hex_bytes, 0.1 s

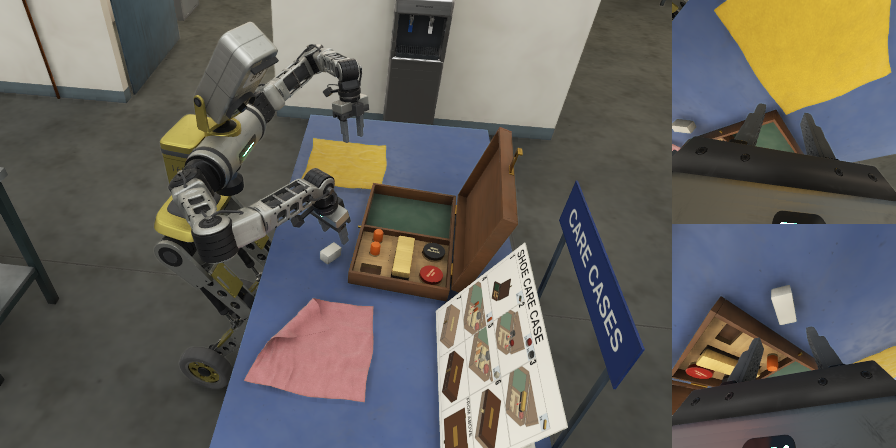R 27 943 1025, 22 95 21, -71 1 70, 61. L 82 875 1413, 13 98 -15, 76 0 65, 50. Base. Camera 1037, 2 66 75, 100 -3 0

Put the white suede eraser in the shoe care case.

80F8088038008008007178008008008008008008B4800800800
